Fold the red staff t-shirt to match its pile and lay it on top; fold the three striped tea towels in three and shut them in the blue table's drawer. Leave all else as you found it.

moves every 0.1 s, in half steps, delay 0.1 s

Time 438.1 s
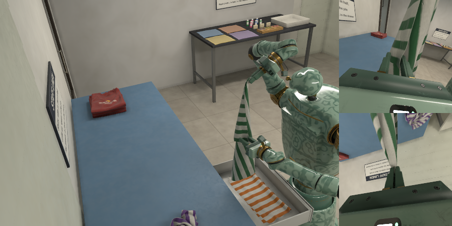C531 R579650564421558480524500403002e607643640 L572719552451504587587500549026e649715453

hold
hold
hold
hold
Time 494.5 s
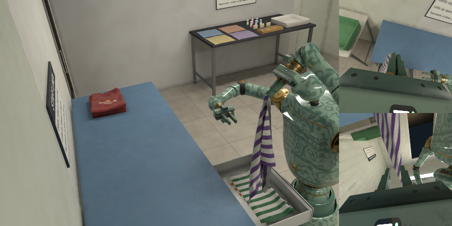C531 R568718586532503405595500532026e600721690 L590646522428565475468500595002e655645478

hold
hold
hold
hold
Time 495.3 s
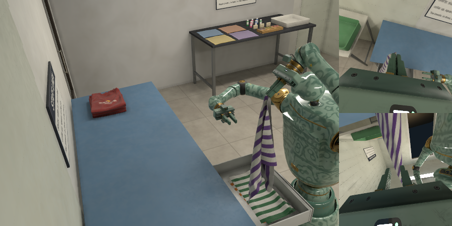C531 R568718586532503405595500532026e600721690 L590646522428565475468500595002e655645478

hold
hold
hold
hold
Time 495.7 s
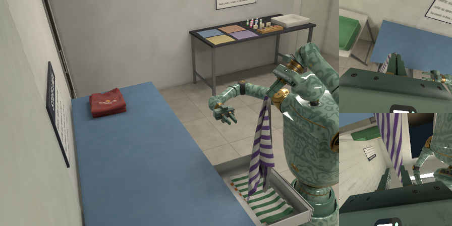C531 R568718586532503405595500532026e600721690 L590646522428565475468500595002e655645478

hold
hold
hold
hold
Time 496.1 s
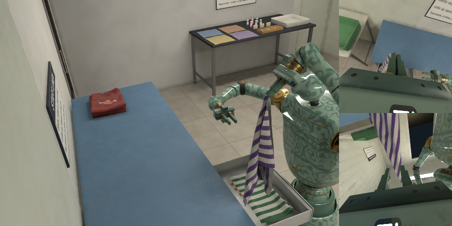C531 R568718586532503405595500532026e600721690 L590646522428565475468500595002e655645478

hold
hold
hold
hold
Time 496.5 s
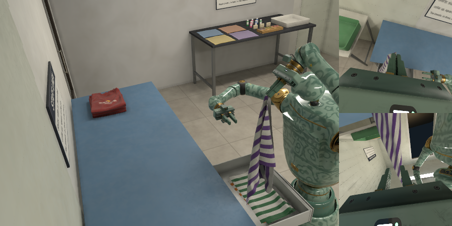C531 R568718586532503405595500532026e600721690 L590646522428565475468500595002e655645478

hold
hold
hold
hold
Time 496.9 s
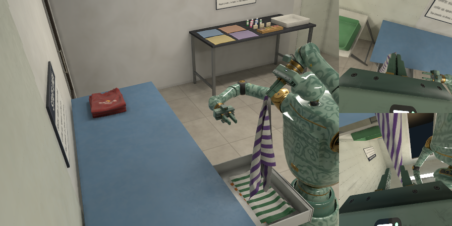C531 R568718586532503405595500532026e600721690 L590646522428565475468500595002e655645478

hold
hold
hold
hold
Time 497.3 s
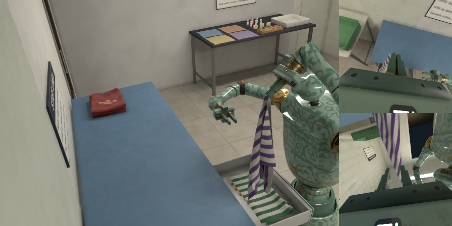C531 R568718586532503405595500532026e600721690 L590646522428565475468500595002e655645478

hold
hold
hold
hold
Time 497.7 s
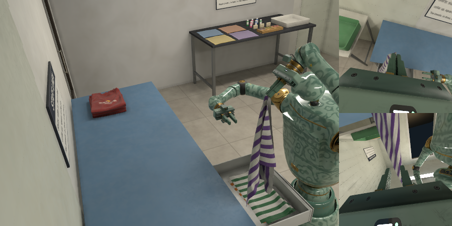C531 R568718586532503405595500532026e600721690 L590646522428565475468500595002e655645478

hold
hold
hold
hold
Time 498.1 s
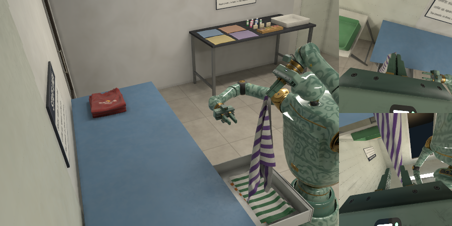C531 R568718586532503405595500532026e600721690 L590646522428565475468500595002e655645478

hold
hold
hold
hold
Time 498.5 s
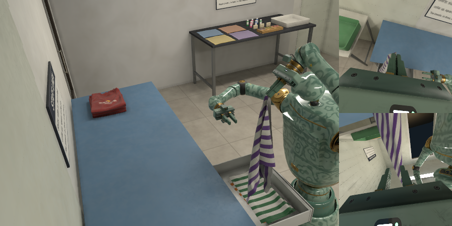C531 R568718586532503405595500532026e600721690 L590646522428565475468500595002e655645478

hold
hold
hold
hold
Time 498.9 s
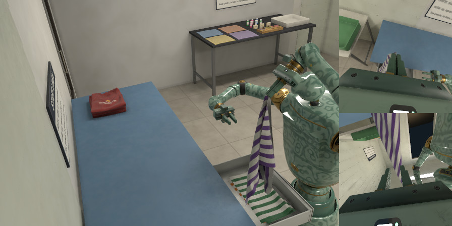C531 R568718586532503405595500532026e600721690 L590646522428565475468500595002e655645478

R502500499500498500500 L501500502500502500500
R502500499500496500500 L503498503500514500500
R500498500500496500500 L504498505500528500500
R500498500500494500500 L505500503501534502500
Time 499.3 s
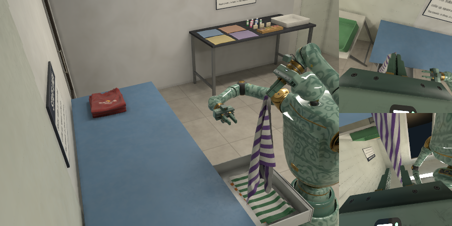C531 R568719586534503406594500534026e599721689 L590646523426565480474500597002e655646477

R499500498500494500500 L505500503501536502500
R499500498500494500500 L505498506501536502500
R500500500500494500500 L505498506501536502500
R502498499500494500500 L505500506501536502500
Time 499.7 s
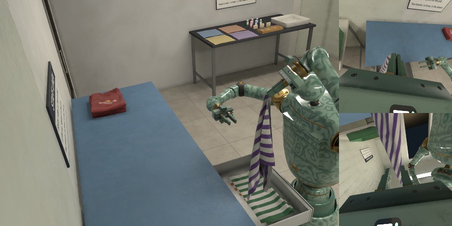C531 R567718586538503407593500538026e598722688 L591646524423564500500499600002e653651469

R502498499500494500500 L507500505500536500500
R500500500500494500500 L507500505500536500500
R500500500500494500500 L508498506501536502500
R499498498500494500500 L508498506501536502500
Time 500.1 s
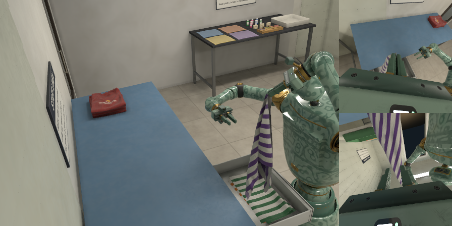C531 R567719586542503409591500542026e596723686 L592646525425563520526499597002e651657463

R499498498500494500500 L508498506501536502500
R500500500500494500500e491496492 L508500506501536502500
R500500500500494500500 L510500505501536502500
R500498500500494500500 L511500506498536501500
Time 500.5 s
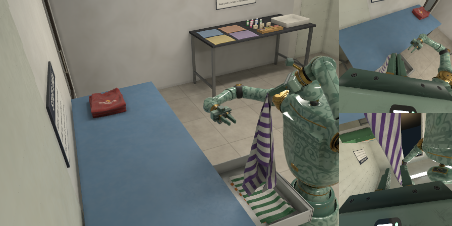C531 R567718586546503411589500546026e594724684 L593646526432562539550499587002e648663458

R500500500500494500500 L511498506500536500500
R500500497500492500500 L511498509500536500500
R502500496500492500500 L511500512500536500500
R502500496500492500500 L510500515500536500500
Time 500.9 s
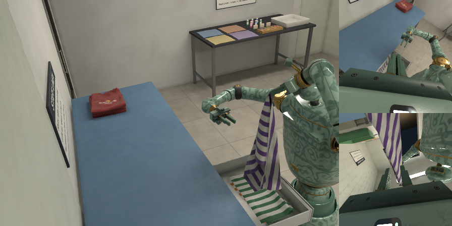C531 R567719585550503414586500550026e591724682 L595646528444562555571500571002e645668456

R502500496500492500500 L510500518502536499500
R502500496501492502500 L510500518502536499500
R502500496501492502500 L510502515500536500500
R502500496500492500500 L513500515501536502500
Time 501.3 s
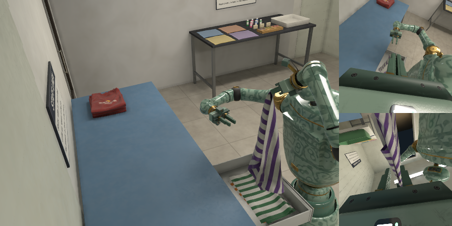C531 R567719585556504417583500556026e588726679 L598646531463562569588500547002e640671458

R503500495500492500500 L513500515500536500500
R503500495500494500500 L512500514500536500500
R502500496500494500500 L512500514502536499500
R502500496500492500500 L513500512502536499500
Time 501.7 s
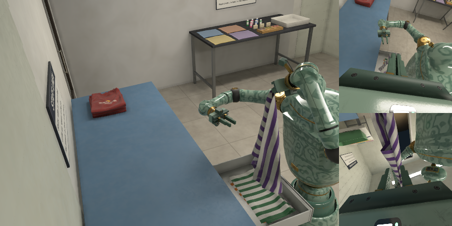C531 R567719584559504420580500559026e586726677 L600646534480562576597500525002e636672460

R502500496500492500500 L513500512500538500500
R502500496500492500500 L513500512500538500500
R502500496500492500500 L513500512500536500500
R502500496500492500500 L513502512500536500500
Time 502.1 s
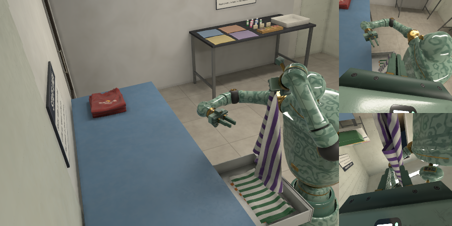C531 R567719583564504423577500564026e584727674 L602647536501562579600500498002e632672464

R502500496500492500500 L514502509500536500500
R503500495500492500500 L514500509500536500500
R502500496500492500500 L514498509500536500500
R502500496500492500500 L514500509500536500500
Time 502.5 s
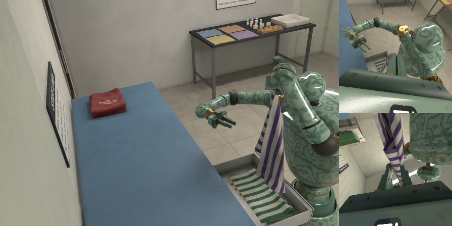C531 R567719582568503427573500569026e582728671 L604647538522561576596500472002e628671470

R502500496500492500500 L514500509500536500500
R502500496500494500500 L512500508499536498500
R502500496500494500500 L509500508499534498500
L508500506500522500500
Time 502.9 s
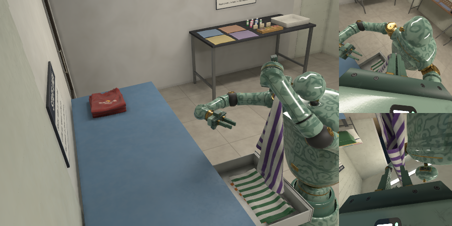C531 R567720581572503431569500572026e580728668 L607647540541562567586499448002e625668477

hold
hold
hold
hold
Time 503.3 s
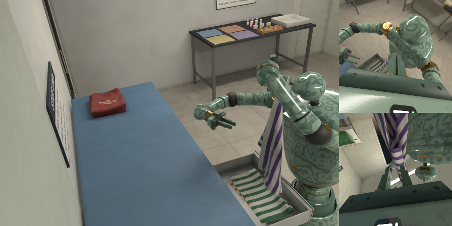C531 R567720581573503432568500573026e579728667 L607647540545562565582500443002e625666480

hold
hold
hold
hold
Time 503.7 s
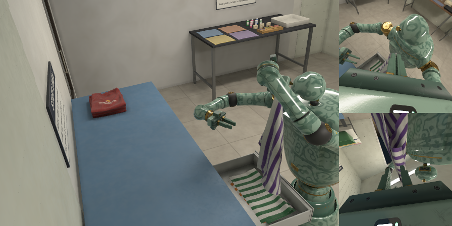C531 R567720581573503432568500573026e579728667 L607647540545562565582500443002e625666480

hold
hold
hold
hold
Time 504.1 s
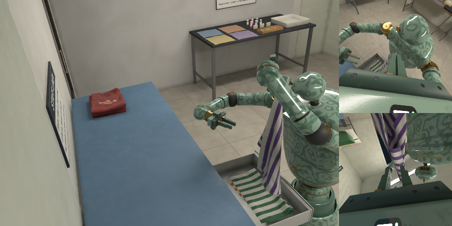C531 R567720581573503432568500573026e579728667 L607647540545562565582500443002e625666480

hold
hold
hold
hold
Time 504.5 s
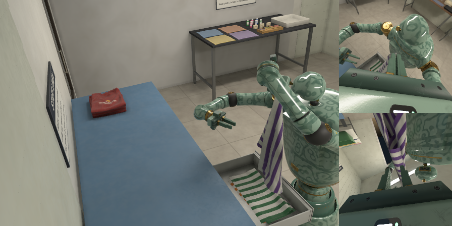C531 R567720581573503432568500573026e579728667 L607647540545562565582500443002e625666480

hold
hold
hold
hold
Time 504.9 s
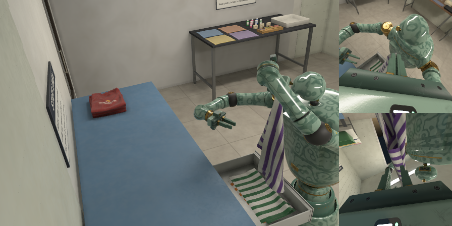C531 R567720581573503432568500573026e579728667 L607647540545562565582500443002e625666480

hold
hold
hold
hold
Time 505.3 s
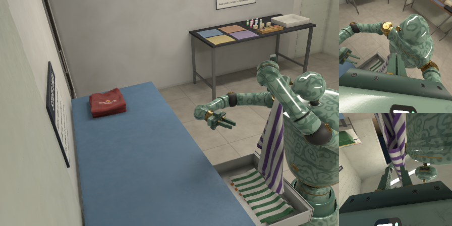C531 R567720581573503432568500573026e579728667 L607647540545562565582500443002e625666480

hold
hold
hold
hold
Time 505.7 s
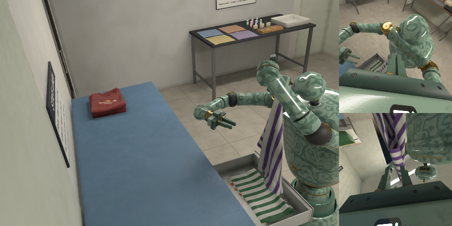C531 R567720581573503432568500573026e579728667 L607647540545562565582500443002e625666480

hold
hold
hold
hold
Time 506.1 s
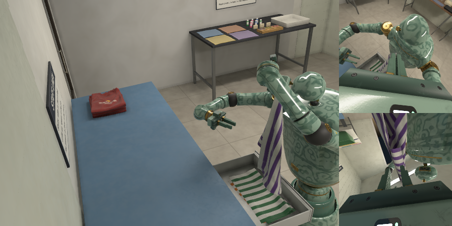C531 R567720581573503432568500573026e579728667 L607647540545562565582500443002e625666480

hold
hold
R502500499500504500500 L496498498500488500500
R502500496500508500500 L492498497500474500500
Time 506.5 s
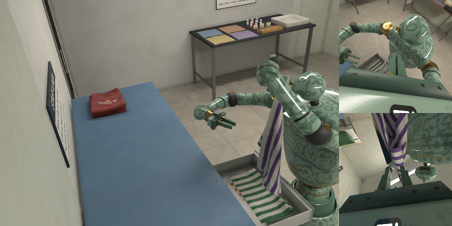C531 R567720581573503432568500573026e579728667 L607647540545562565583500444002e625666480

R500500494500510500500 L490498495501468502500
R500500494500510500500 L490498495501468502500
R502502496500510500500 L489498496500468500500
R502502496500510500500 L489498496500466500500
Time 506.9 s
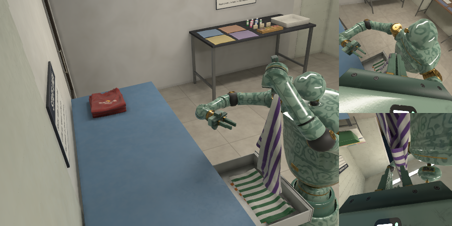C531 R567720579567503426574500567026e581728670 L604647539527562574594500466002e626670473

R500500497500510500500 L490498495501466502500
R500500494500510500500 L489498494501468502500
R500502494500510503500 L489498494500468500500
R500502497500510500500 L489500494500468500500
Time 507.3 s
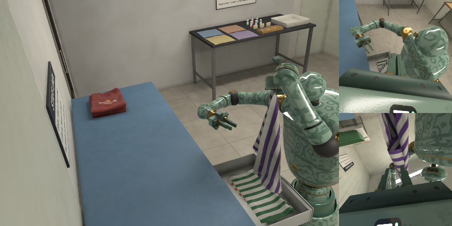C531 R567721578562503422578500562026e583729672 L602647538510561578599500487002e628672469

R500500497500510500500 L489500494500468500500
R502500496500510500500 L488498492500468500500
R502500496500510500500 L488498492498466501500
R500502497500512500500 L489498494498466501500
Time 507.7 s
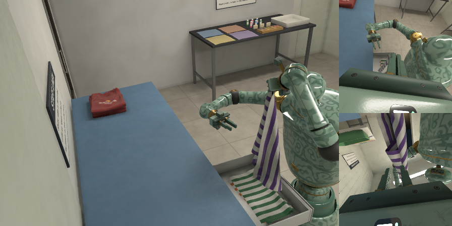C531 R567721577556504417583500556026e585729675 L599647537489562578599500514002e633672463

R500502497500512500500 L491498492500468500500
R500500497500510500500 L491498492500468500500
R499500496500510500500 L489498491500468500500e512500489
R502500496500510500500 L489498491500468503500
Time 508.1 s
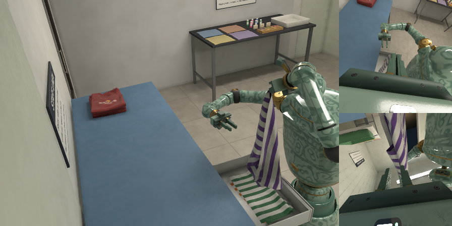C531 R567721577550504413587500550026e587728677 L597647535473562574594500534002e635672461

R500502497500510500500 L489498491500468503500
R500502497500510500500 L491498489500468500500
R500500497498510501500 L491498489500468500500
R500500497498510501500 L489498491500468500500
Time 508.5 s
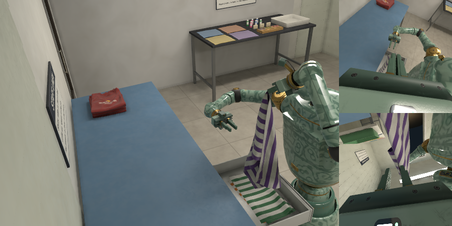C531 R567722576543504410590500543026e589728679 L594647533457561566584500555002e638671459

R500502497500510500500 L491500489500466500500
R500502497500510500500 L491498489498468501500
L496498493498480501500
R502498499
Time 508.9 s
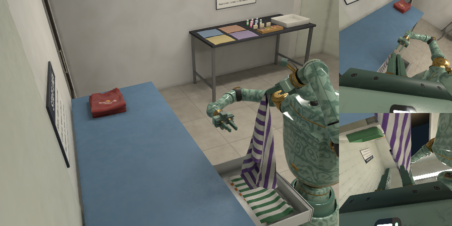C531 R566722575537503407593500537026e591728681 L592647531443561554569501572002e642668458

L500500500
hold
hold
hold
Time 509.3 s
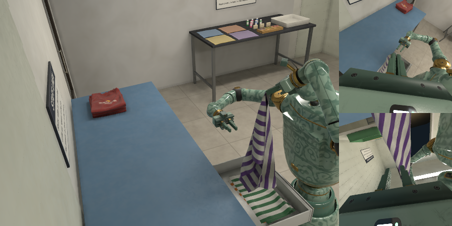C531 R566722575536503407593500537026e591728682 L592647531442562553568501573002e643667458

hold
hold
hold
hold
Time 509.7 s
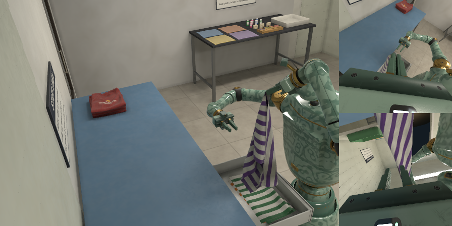C531 R566722575537503407593500537026e591728682 L592647531442562554568501573002e643667458

hold
hold
hold
hold
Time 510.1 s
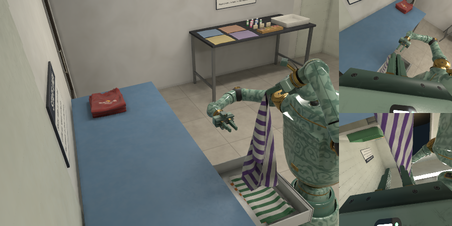C531 R566722575537503407593500537026e591728682 L592647531442562554568501573002e643667458

hold
hold
hold
hold
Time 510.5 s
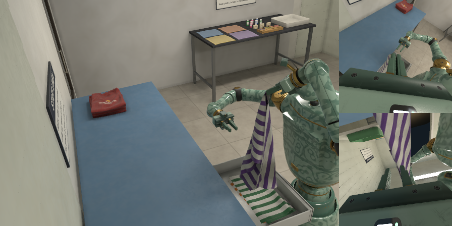C531 R566722575537503407593500537026e591728682 L592647531442562554568501573002e643667458

hold
hold
hold
hold
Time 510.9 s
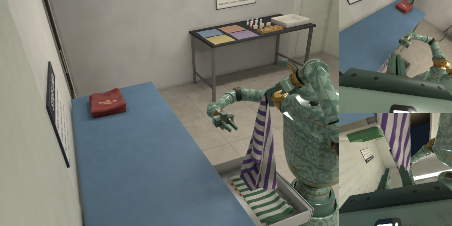C531 R566722575537503407593500537026e591728682 L592647531442562554568501573002e643667458

hold
hold
hold
hold
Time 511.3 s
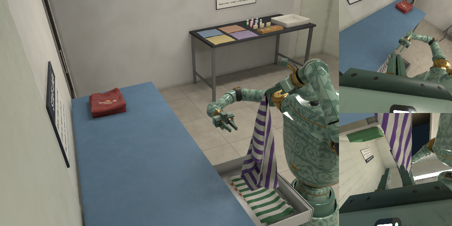C531 R566722575537503407593500537026e591728682 L592647531442562554568501573002e643667458

hold
hold
hold
hold
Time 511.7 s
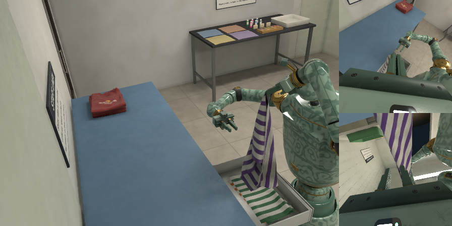C531 R566722575537503407593500537026e591728682 L592647531442562554568501573002e643667458

hold
hold
hold
hold
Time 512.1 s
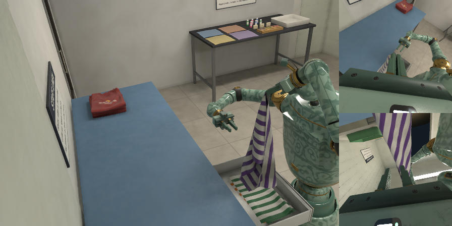C531 R566722575537503407593500537026e591728682 L592647531442562554568501573002e643667458

hold
R500500494 L503498500500510500500
R501502486 L501498502502520499500
R501502483500498500500 L500500500502522499500
R501502483 L501500502500522500500
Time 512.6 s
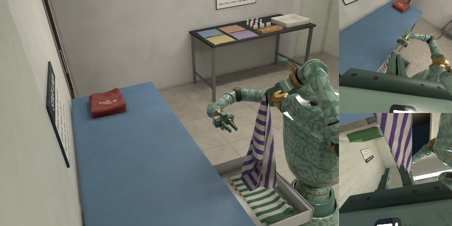C531 R566722574536503407593500537026e591728681 L592646531446562558573500568002e642668458

R502502485502498499500 L504500502500524500500
R501502486500498500500 L504498502500524500500
R500502484501496502500 L503498500500522500500
R501502483 L503500500500522500500
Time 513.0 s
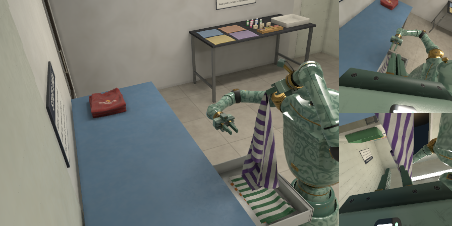C531 R566723570538503408592500538026e588729678 L592647531457562566584500555002e639670459

R502500485500498500500e489496491 L503500500502524499500
R502500485500498500500 L504500502502524499500
R501502486500498500500 L503498503500524500500
R501502486500498500500 L503498500500522500500
